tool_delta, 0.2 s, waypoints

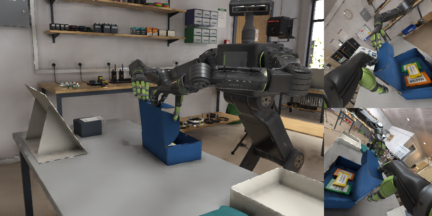R -75 206 1185, 7 91 -40, 18 -41 -90, 86, tips 15 -4 125, 21 97 127, 4 98 125, -13 98 122, -27 98 106. L 19 205 987, -25 92 31, 60 39 -70, 86, tips 15 4 125, 20 -96 127, 4 -98 125, -12 -98 122, -27 -98 106. Base. Camera 1202, 0 20 98, 100 -1 0

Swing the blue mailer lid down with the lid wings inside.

R509504502498492518495t500504500i500500499m500495500r500495500l500497502 L511496503502491479493t500494500i501500498m500505500r500505500l500502501 B500500500
